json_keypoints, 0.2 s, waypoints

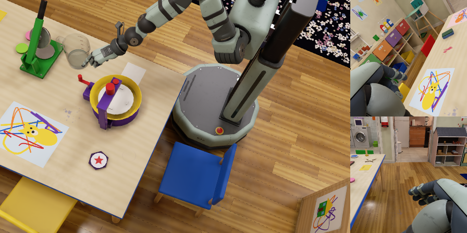R 482 -71 753, 39 65 -65, 89 -44 9, 81, tips 13 -10 103, 18 89 104, 3 90 105, -11 90 102. L 530 431 865, 30 7 -95, -58 -78 -25, 61, tips 12 10 103, 13 -89 104, 5 -37 62, -9 -34 55. Camera 121 1086 2059, 3 -43 -90, -92 -37 14
{"right": {"points": [435.2, -149.1, 830.7, 437.3, -48.4, 748.4, 527.0, -93.0, 757.5], "thumb": [12.5, -10.3, 103.3], "index": [17.8, 89.0, 104.3], "middle": [3.3, 89.6, 105.3], "ring": [-10.6, 89.9, 102.2]}, "left": {"points": [493.4, 421.8, 978.6, 506.6, 399.4, 854.8, 553.1, 462.1, 874.6], "thumb": [12.3, 10.3, 103.2], "index": [13.1, -89.1, 103.8], "middle": [5.2, -36.7, 62.3], "ring": [-8.7, -33.9, 55.1]}}

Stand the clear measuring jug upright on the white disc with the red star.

{"right": {"points": [435.0, -148.4, 831.0, 437.1, -47.6, 748.8, 526.8, -92.3, 757.9]}, "left": {"points": [518.1, 368.1, 975.5, 530.4, 351.0, 850.7, 577.6, 412.5, 873.1], "thumb": [12.3, 10.4, 103.2], "index": [12.2, -89.4, 103.7], "middle": [5.2, -36.9, 61.9], "ring": [-8.7, -33.3, 54.8]}}
